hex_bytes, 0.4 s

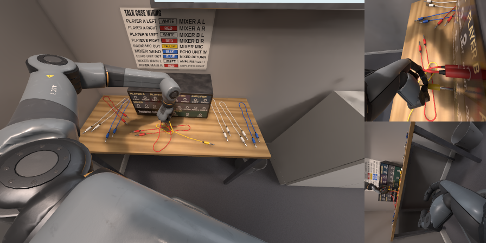R 144 708 -97, -82 -19 54, 40 48 78, 12, tips 18 26 108, 26 66 109, 6 44 75, -13 40 67. L -74 542 453, 33 89 33, 75 -46 47, 0, tips 16 -35 107, 24 -51 109, 6 -44 68, -13 -41 60. Base. Head 21 52. Camera 1439, 0 79 61, 100 0 0

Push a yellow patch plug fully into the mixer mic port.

800800800800800800DD78008008008008008008008008008008008008908508347F5814804FF8800800800800800800800800800800800800800800800800800
